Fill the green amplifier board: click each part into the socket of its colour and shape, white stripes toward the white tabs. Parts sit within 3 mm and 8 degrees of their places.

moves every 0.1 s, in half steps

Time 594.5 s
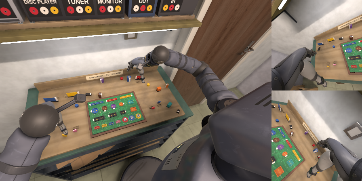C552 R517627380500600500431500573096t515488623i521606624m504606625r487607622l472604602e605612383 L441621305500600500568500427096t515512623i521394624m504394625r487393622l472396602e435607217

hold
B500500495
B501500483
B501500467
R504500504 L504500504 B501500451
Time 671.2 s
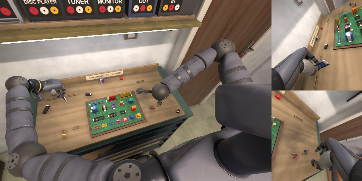C552 R560652359530595495526497596018t515524624i515570626m506544574r490540566l479539559e602570367 L415658360505600507438509422000t515460624i517447625m506456567r490459559l479460554e432617271

R602504484496520487500e543472496 L528500498500538500500
R602512484496520487500e552494503 L530500500499536499500
R600524487496520487500e551512508 L531500501499536499500
R592536488496518487500 L531500501500536500500
R568550491496512490500 L530500500500538500500
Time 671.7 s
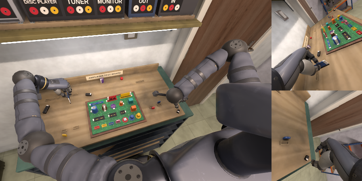C552 R587659355538591486542496591018t515524624i515570626m506544574r490540566l479539559e615569368 L423658360508600505415509448000t515460624i517447625m506456567r490459559l479460554e435616280

R543556493497508494500 L527500500500538500500
R520548495 L528500501500536500500
R507536499 L530500500499536501500
R500522500 L530500500499538501500
R500510500 L530498500500538500500
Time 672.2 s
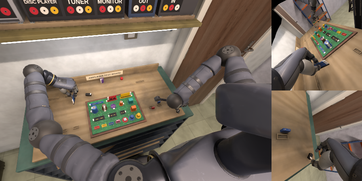C552 R591669354540591485544496590018t515524624i515570626m506544574r490540566l479539559e615578370 L431658360508600502402509481000t515460624i517447625m506456567r490459559l479460554e439615289

L530498500499536499500
L530500500500536500500
L530500500500536500500
L530500500500538500500
L531500501500538500500
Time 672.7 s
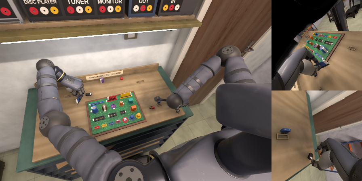C552 R591669354539591485544496590018t515524624i515570626m506544574r490540566l479539559e615578370 L439658360509600499402509516000t515460624i517447625m506456567r490459559l479460554e444613298

L531500501499536501500e513486523
L530500500499536501500e508474520
L528498498500538500500e506468521
L530498500499538499500e512470519
L530500500499536499500e513472520
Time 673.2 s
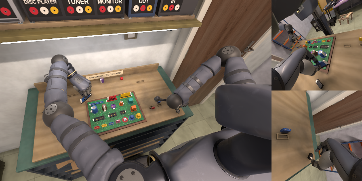C552 R591669354539591485544496590018t515524624i515570626m506544574r490540566l479539559e616578370 L447658359507600495413509549000t515460624i517447625m506456567r490459559l479460554e447607304

L531500501500536500500e512472516
L533500500500536500500e512476519
L531500498500536500500e512478519
L530500500500538500500e515476519
L530502500500538500500e515484516
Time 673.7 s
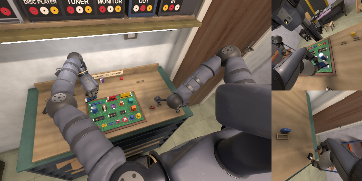C552 R591669354539591485544496590018t515524624i515570626m506544574r490540566l479539559e615578370 L455658359505600493436508576000t515460624i517447625m506456567r490459559l479460554e450600309

L530504500500536500500e515488519
L527508500500532500500e514490515
L521512499500526500500
L516518499499518499500
L507522499500510500500
